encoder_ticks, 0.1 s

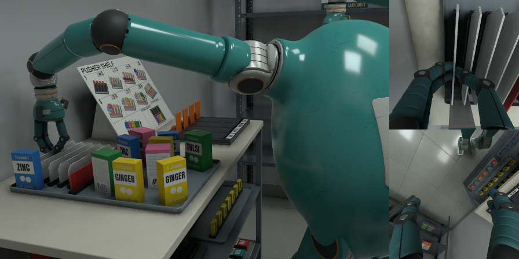R joints 113 83 -53 131 125 -103 -10, 311 -206 246, 0 -1 -100, 0 100 -1, 126, tips 0 -75 146, 12 74 147, -12 74 147. L joints 68 113 -78 72 -61 72 -157, 331 700 61, -1 0 -100, -64 -76 0, 0, tips 0 7 145, 12 -7 146, -12 -7 146. Torso joints 440. Base. Camera -805 693 400, 91 -32 -27, -35 -94 -4
3335,2995,1443,3540,3470,881,1940,126,0,-75,146,12,74,147,-12,74,147,2817,3335,1156,2871,1354,2864,262,0,0,7,145,12,-7,146,-12,-7,146,440,0,0,2048

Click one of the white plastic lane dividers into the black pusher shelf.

3335,2996,1443,3540,3471,881,1939,126,0,-75,146,12,74,147,-12,74,147,2832,3350,1186,2868,1341,2909,270,0,0,-22,125,12,15,134,-12,15,134,440,0,0,2048
